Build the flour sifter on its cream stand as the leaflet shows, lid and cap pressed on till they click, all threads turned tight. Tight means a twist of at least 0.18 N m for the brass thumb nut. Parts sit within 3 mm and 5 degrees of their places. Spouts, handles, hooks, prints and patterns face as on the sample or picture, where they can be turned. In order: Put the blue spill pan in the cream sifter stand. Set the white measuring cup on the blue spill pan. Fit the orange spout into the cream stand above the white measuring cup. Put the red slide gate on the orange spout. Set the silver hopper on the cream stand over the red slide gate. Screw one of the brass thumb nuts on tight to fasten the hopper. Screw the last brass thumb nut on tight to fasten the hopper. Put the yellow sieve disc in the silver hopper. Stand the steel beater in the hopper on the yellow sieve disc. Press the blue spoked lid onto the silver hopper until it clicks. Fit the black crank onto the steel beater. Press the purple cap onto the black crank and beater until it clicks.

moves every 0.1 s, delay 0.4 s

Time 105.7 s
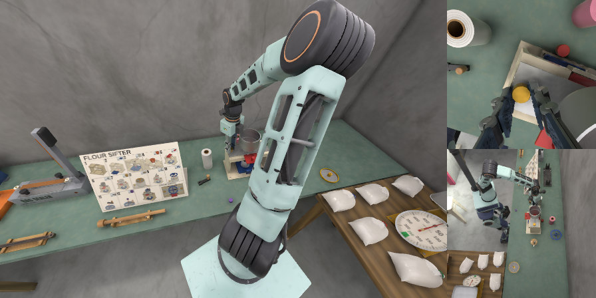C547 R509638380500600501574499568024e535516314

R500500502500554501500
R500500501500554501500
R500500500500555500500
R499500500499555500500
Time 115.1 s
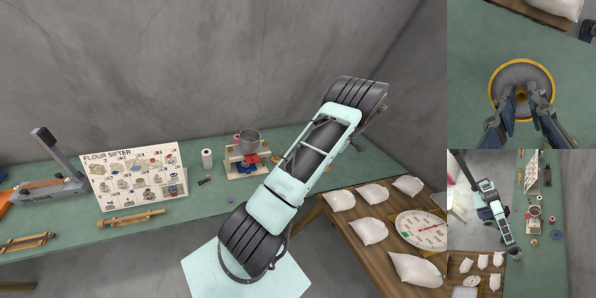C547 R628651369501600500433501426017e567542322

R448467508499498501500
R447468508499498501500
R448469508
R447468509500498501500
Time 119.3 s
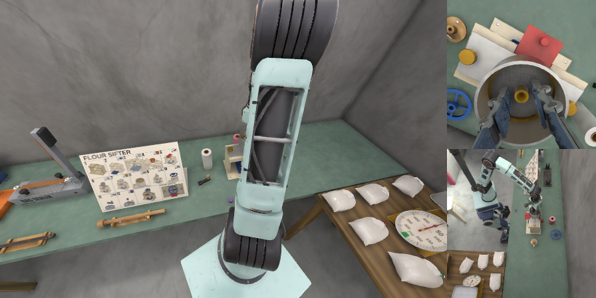C547 R532627385500600500443501418031e520511311

R501473500500495500500
R502464500500489500500
R508461502500482500500
R516467504500476500500
R528482507499473500500
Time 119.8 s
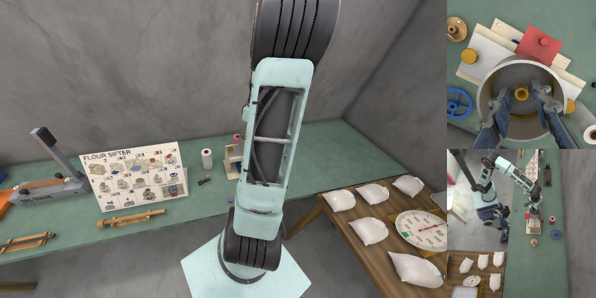C547 R532625385500600500443501418031e519510309

R537497509499472500508
R545513511500473500500
R550523512500473500500
R550530512500474500500
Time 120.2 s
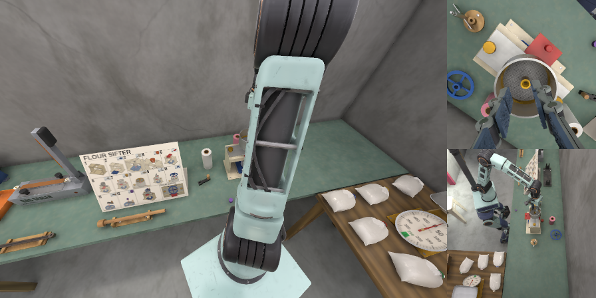C547 R535609386501600501466501406031e520508304

R548533512500475500500e532521521
R546535511501474500500
R544537511501474500500
R540537510501476499500
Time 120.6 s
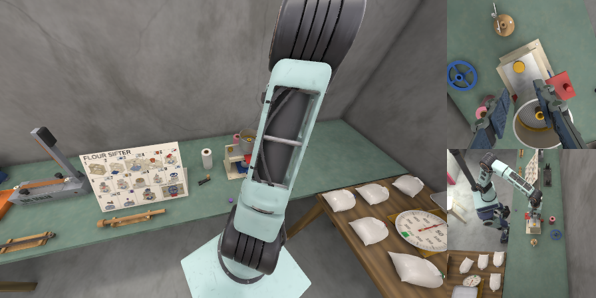C547 R554613390500600500507500400039e528513311

R536535509501479499500
R526532506501484499500
R517528504501489499500
R508522503501494499500
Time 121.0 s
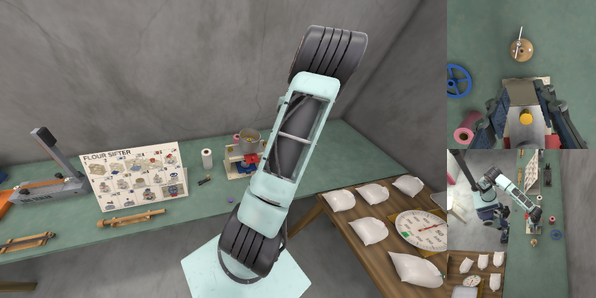C547 R574628395499600499544500410039e543523321

R503515501
R500508500500499500500
hold
hold
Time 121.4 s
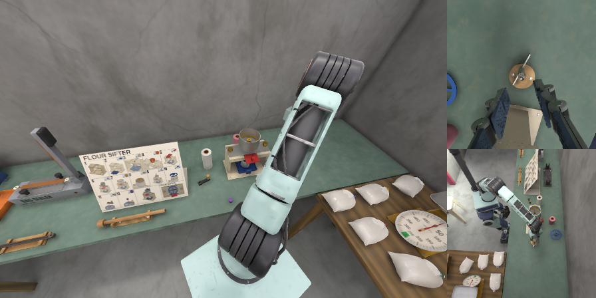C547 R587642397500600500565500424039e552533327

hold
R500500500
R500502500
R500508500500501500500
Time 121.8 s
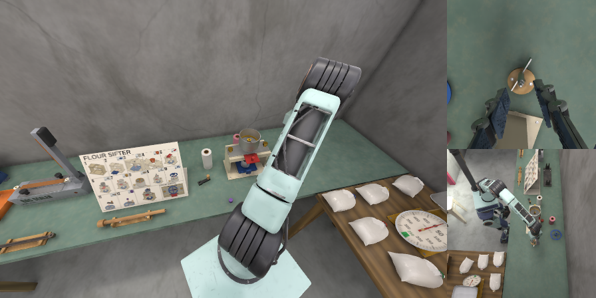C547 R587647398500600500567500426039e553535328

R500517501500502500500
R499527501
R500532500500501500500
R500529500
R500520500
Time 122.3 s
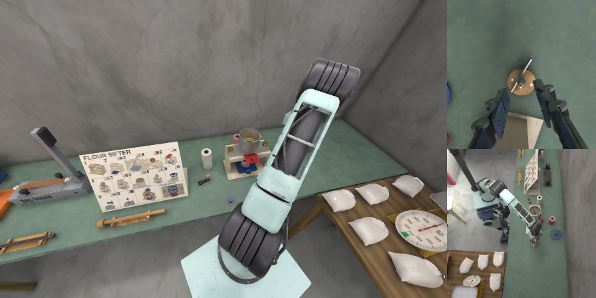C547 R587649398500600500566500425039e553536328

R500510500
R500503500
hold
R500500500500500500461
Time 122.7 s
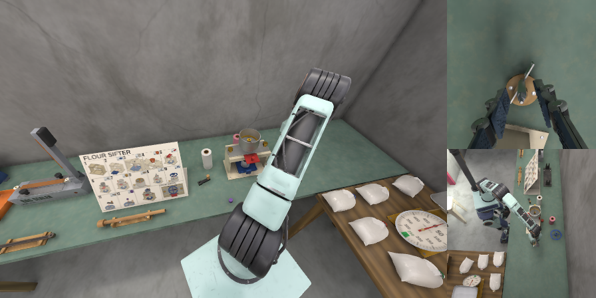C547 R587661398500600500565500424039e555542332

R500500500
hold
hold
hold
hold
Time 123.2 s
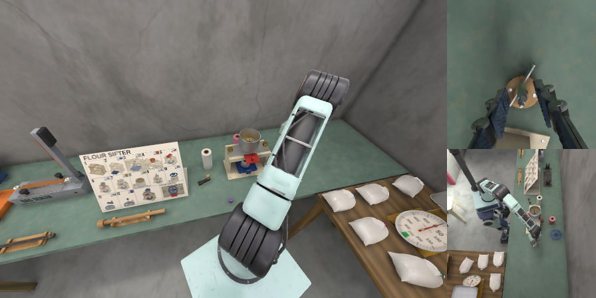C547 R587663398500600500565500424038e555543333

hold
hold
R500493500
R499484500
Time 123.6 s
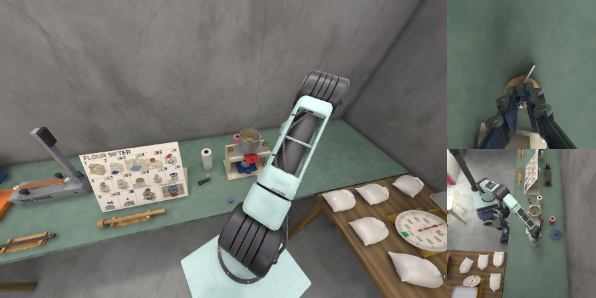C547 R587663398500600500565500424012e555543333

R497469501e496485490
R493456503500499500500e493479487
R487446504500498500500
R478443507500496500500
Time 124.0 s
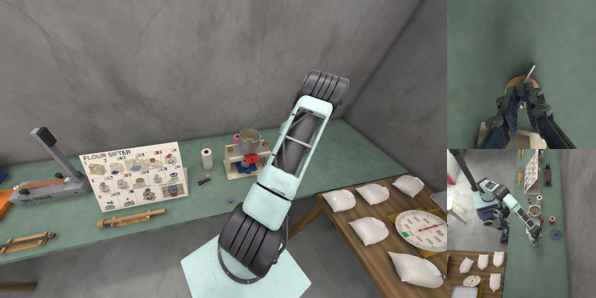C547 R587662398500600500565500424012e555542332

R469448510499495500500
R462452513499495500500
R456458514500496500500
R452462515500496500500
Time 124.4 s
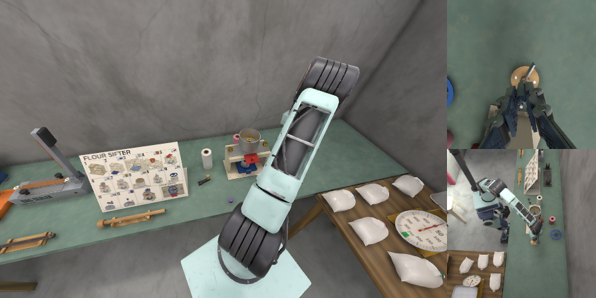C547 R584644399500600501566500425012e551534327

R451464513500495501500
R451464510500495501500
R454463498500495501500
R459463484500495500500
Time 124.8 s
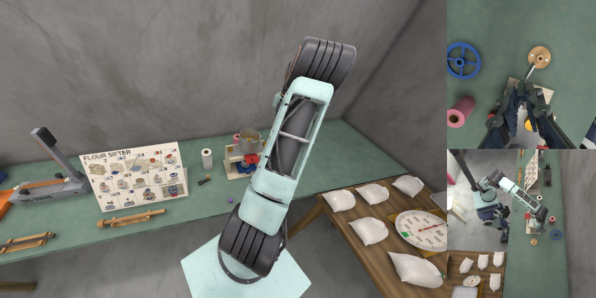C547 R568623404501600501571500430012e541526324

R467465469500495500500e486474465
R474470459500496501500
R482484459499496501500
R487500465499496501500
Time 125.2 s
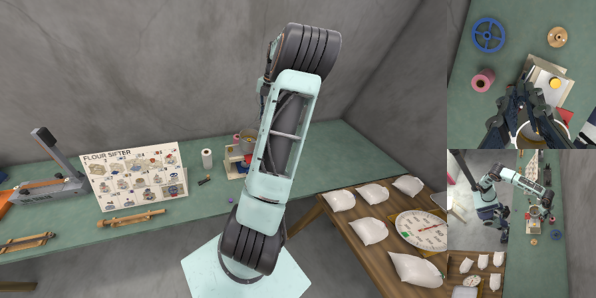C547 R547607407500600501576500435012e532520322

R491519476499496500500
R495530485499497500500
R498528494
R500519499
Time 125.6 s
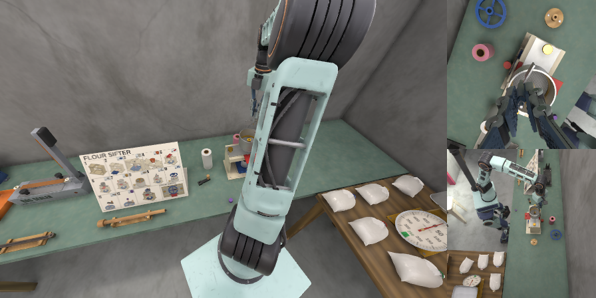C547 R535595393500600502581501441012e525509306

R500510499
hold
hold
hold
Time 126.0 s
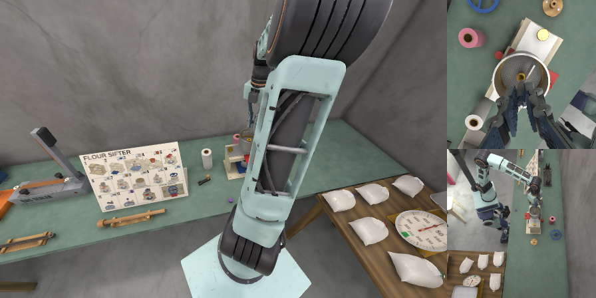C547 R532605385500600501583500444012e524507301

R500503501500499500500
R499507501
R499510501
R499510500
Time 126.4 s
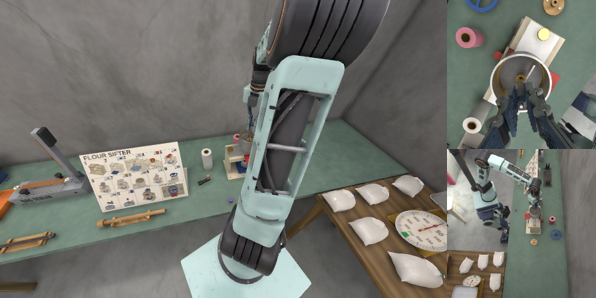C547 R532608385500600501583500444012e524507302

R500511500
R500511500
R500511500
R501508500
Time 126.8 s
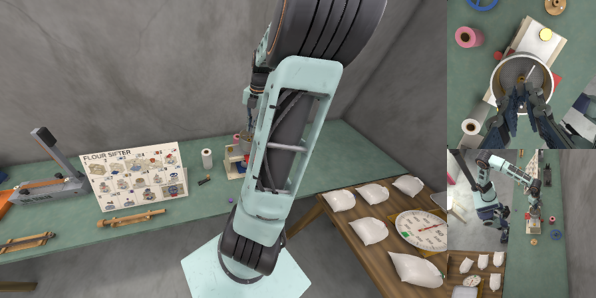C547 R532610385500600501583500445012e524508303

R501505500
hold
hold
R500501500500500500519
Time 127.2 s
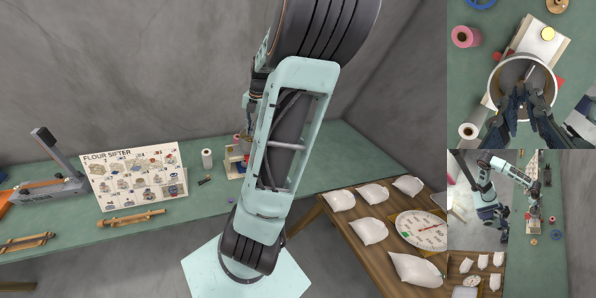C547 R532615385500600501584500445012e525509305

hold
hold
hold
hold
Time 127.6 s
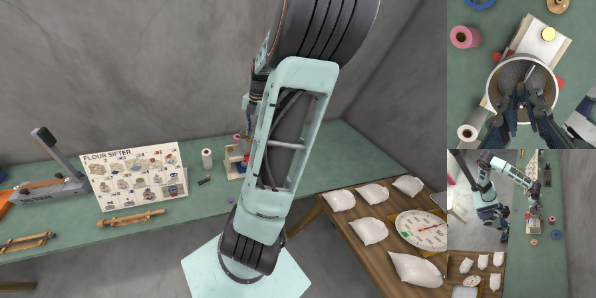C547 R532616385500600501584500445012e525509305

R500499500
hold
hold
hold
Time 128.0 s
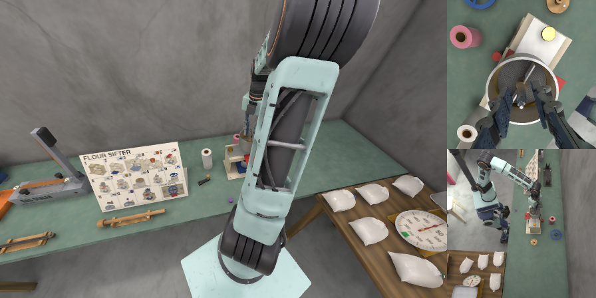C547 R532617385500600501584500445031e525509305

R500494500
R501487501500499500500
R502479505501495500500
R504477511501491499500
R507488521502487499500
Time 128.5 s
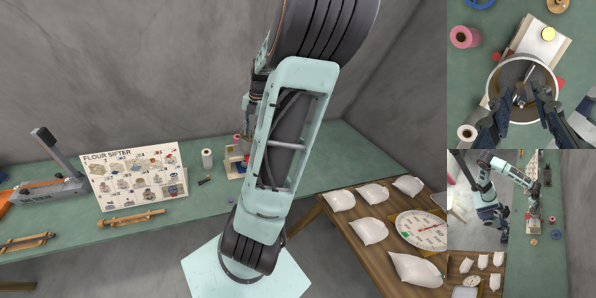C547 R532616385500600501584500445031e525509305

R510504530502484499521
R514520538502483499500
R516531543503483499500e520525536
R516537544504483499500
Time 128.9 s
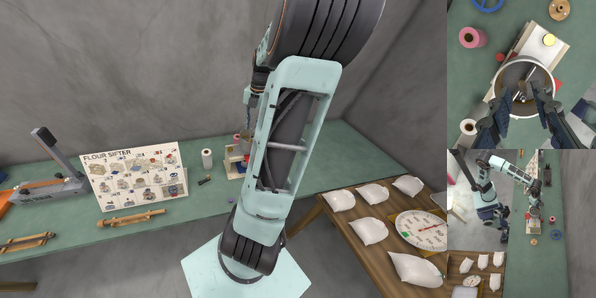C547 R533608388501600502587500451031e525508304

R516540543504483499500
R515543542504482499500
R515545541504482500500
R515546539504482500500
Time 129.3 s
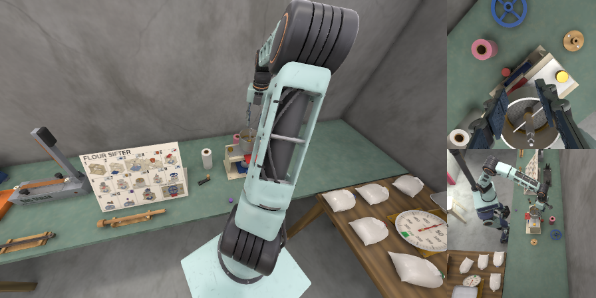C547 R538615403501600505597500474050e531516316

R513546537504483500500
R512545536505484500500
R511543533504485500500
R509539525503488500500
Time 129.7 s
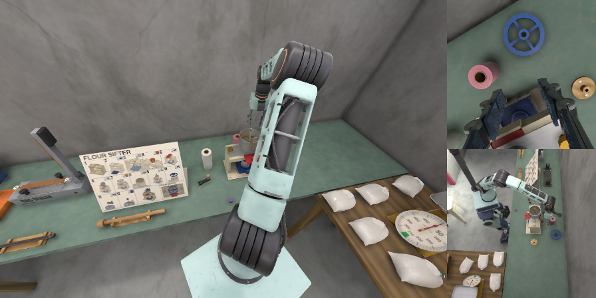C547 R545633421500600509600500500052e538532332

R505534518503492500500
R502524510
R501517504501499500500
R500508502501499500500
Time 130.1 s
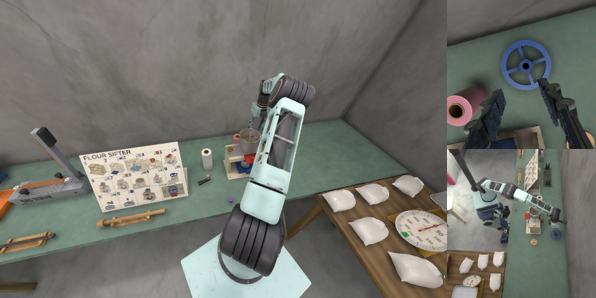C547 R551652436497599513597500525052e544553345

hold
hold
hold
R500509500500501500500
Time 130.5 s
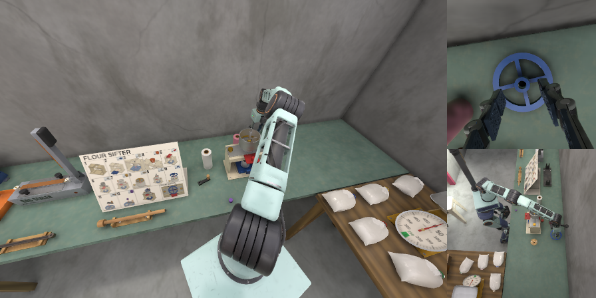C547 R552664441495599514595500532052e545564349

R500518501500502500500
R499523502
R499520502
R500512501
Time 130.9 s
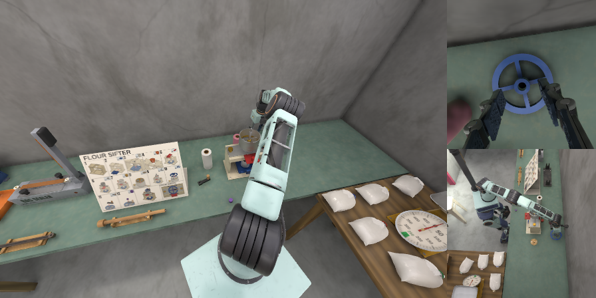C547 R552664441495599515595500533052e545564349

hold
hold
R500500500500500500460
hold
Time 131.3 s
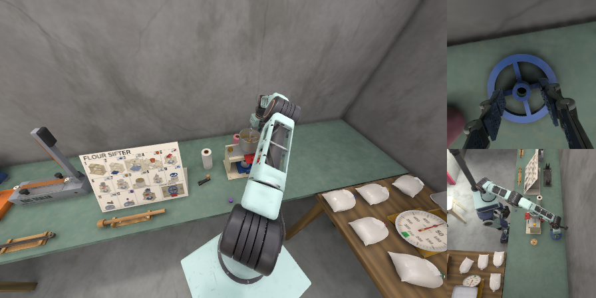C547 R552673442495599515595500531052e544570351

hold
hold
hold
hold
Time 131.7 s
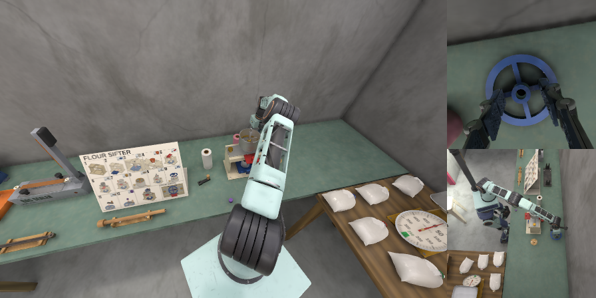C547 R552674442495599515595500531051e544570351

hold
hold
R500493500
R499484500
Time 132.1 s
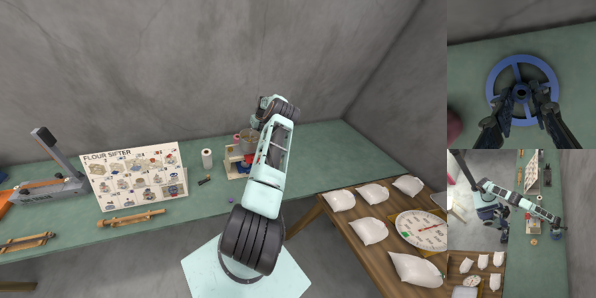C547 R552674442495599515595500531025e544570351

R497470498
R494459496500501500500e500472491
R489449492e498463487
R483446488499501500500e494459484
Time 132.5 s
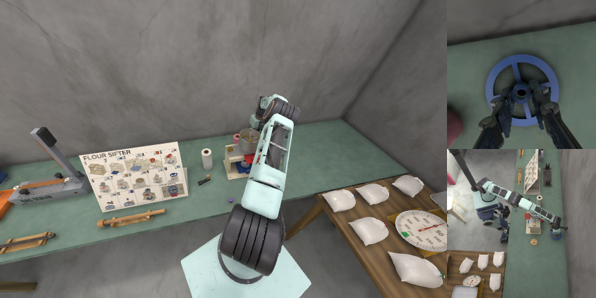C547 R552673442495599515595500531025e544570351

R475447485499502500500
R470450482
R468452479499501500500
R468453478499502500500
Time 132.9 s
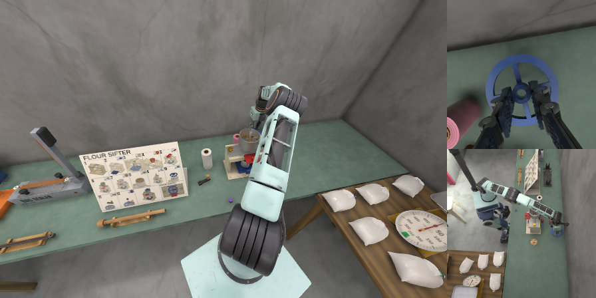C547 R549656440496599516595499530025e544557346

R471452475
R476453470499501501500
R483453464499502501500
R491455460
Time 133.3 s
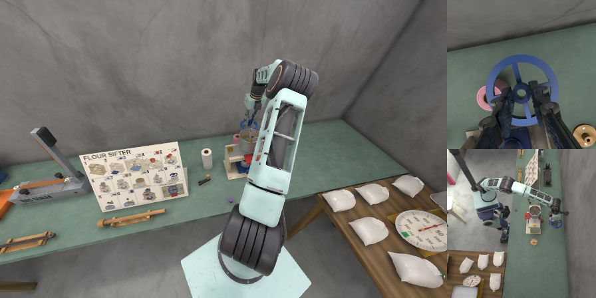C547 R538634433497599516596499528025e538538338

R498458457499501501500
R505462455499502501500
R510465454
R511468453499501500500
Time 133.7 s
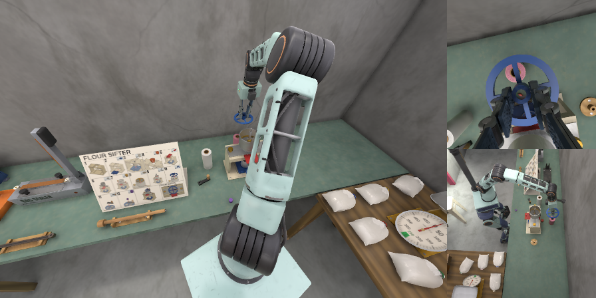C547 R527613420497599516597499525025e532521324

R510480460499502500500
R509495469
R507512479
R505523487499501500500
